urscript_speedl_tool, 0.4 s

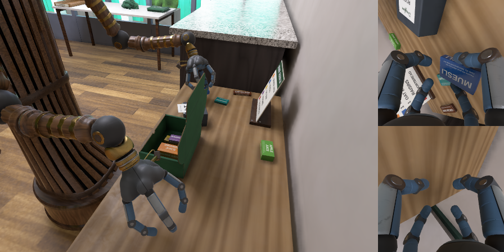R -41 570 331, 53 77 -37, 31 -58 -76, 74, tips 0 -47 179, 47 0 179, 0 47 179, -47 0 179. L 102 570 1114, 33 75 -58, -88 47 10, 68, tips 0 49 178, 39 0 176, 0 -39 176, -49 -3 178. Base. Camera 1465, 2 60 80, 100 -3 0

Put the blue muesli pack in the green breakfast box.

speedl(in_tool([-0.001, 0.000, 0.000, 0.00, 0.00, 0.00]), a=5) # right
rq_move(158) # right
set_thumb([0.000, 0.000, 0.000]) # right
set_index([0.000, 0.000, 0.000]) # right
set_middle([0.000, 0.000, 0.000]) # right
set_ring([0.000, 0.000, 0.000]) # right
speedl(in_tool([0.216, -0.005, 0.015, 0.10, -0.16, -0.17]), a=5) # left
rq_move(186) # left
set_thumb([0.000, 0.000, 0.000]) # left
set_index([0.000, 0.000, 0.000]) # left
set_middle([0.000, 0.000, 0.000]) # left
set_ring([0.000, 0.000, 0.000]) # left
set_base([0.000, 0.000, 0.000])
